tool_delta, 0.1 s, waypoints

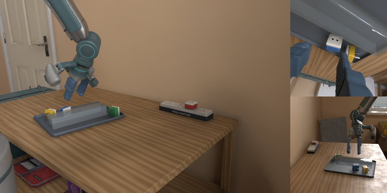R -307 268 947, -47 81 35, -58 1 -81, 48. Base. Camera 1152, -1 28 96, 100 2 0

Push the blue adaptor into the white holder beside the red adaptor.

R498510520495500496500 B501500500
